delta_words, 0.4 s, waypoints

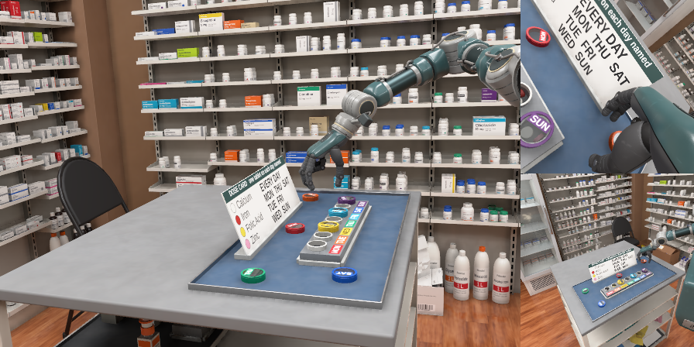R 152 318 1344, 1 100 1, -99 1 -15, 57, tips 15 10 125, 24 82 125, 6 82 125, -10 41 64, -22 40 56. Base. Camera 379, -1 21 98, 100 5 0

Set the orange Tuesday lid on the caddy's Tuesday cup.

R left 32 down 19 away 55 tipaway 0t500500500i500500500m500500500r500500502l501500503
